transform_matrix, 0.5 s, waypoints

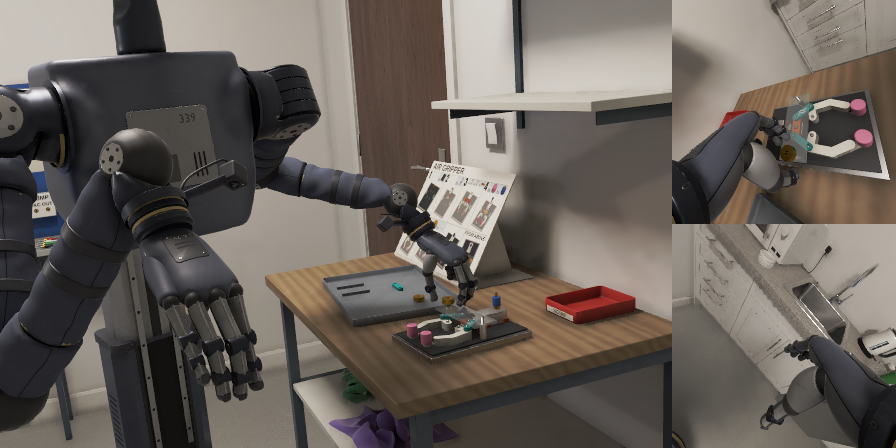R 469 -134 263, 0 0 -100, 100 0 0, 96, tips 15 -12 123, 21 106 124, 4 106 125, -13 107 122, -28 104 102. L 95 555 70, -1 0 -100, -95 -33 1, 45, tips 15 -17 124, 24 -77 125, 6 -77 125, -10 -40 66, -21 -39 60. Base. Camera 1059 -403 524, -79 57 -20, 60 80 -9
right matrix: 0.000 1.000 0.000 0.469 1.000 0.000 0.001 -0.134 0.001 0.000 -1.000 0.263; gripper: 0.096; thumb: 0.015 -0.012 0.123; index: 0.021 0.106 0.124; middle: 0.004 0.106 0.125; ring: -0.013 0.107 0.122; little: -0.028 0.104 0.102
left matrix: 0.326 -0.945 -0.007 0.095 -0.945 -0.326 -0.003 0.555 0.000 0.008 -1.000 0.070; gripper: 0.045; thumb: 0.015 -0.017 0.124; index: 0.024 -0.077 0.125; middle: 0.006 -0.077 0.125; ring: -0.010 -0.040 0.066; little: -0.021 -0.039 0.060
base: 0.000 0.000 0.000

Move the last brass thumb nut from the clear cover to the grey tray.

right matrix: 0.000 1.000 0.000 0.470 1.000 0.000 0.000 -0.133 0.000 0.000 -1.000 0.263
left matrix: -0.605 -0.796 0.004 0.096 -0.796 0.605 0.002 0.556 -0.004 -0.002 -1.000 0.070; ring: -0.010 -0.039 0.065; little: -0.021 -0.040 0.059
